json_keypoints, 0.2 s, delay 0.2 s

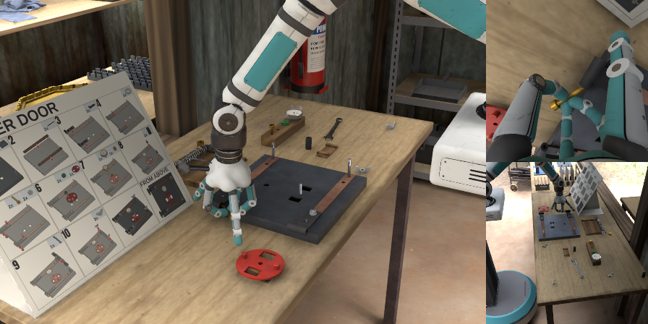R 589 238 35, 7 -4 -100, -47 -88 0, 5, tips 0 -10 131, 97 -31 142, 5 9 132, -7 9 133, -96 -31 142. Base. Camera -25 1143 704, 48 -76 -44, -85 -52 -3
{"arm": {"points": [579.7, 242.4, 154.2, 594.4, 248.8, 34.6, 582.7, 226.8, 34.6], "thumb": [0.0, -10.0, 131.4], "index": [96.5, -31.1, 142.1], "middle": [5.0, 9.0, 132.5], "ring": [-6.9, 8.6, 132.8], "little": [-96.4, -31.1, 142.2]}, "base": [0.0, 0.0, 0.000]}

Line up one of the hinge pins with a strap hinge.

{"arm": {"points": [579.1, 238.4, 153.6, 591.4, 244.8, 34.0, 585.4, 225.7, 34.1], "thumb": [0.0, -3.2, 126.1], "index": [96.2, -31.0, 142.3], "middle": [1.1, 1.9, 126.5], "ring": [-0.9, 1.6, 125.8], "little": [-96.1, -31.0, 142.4]}}
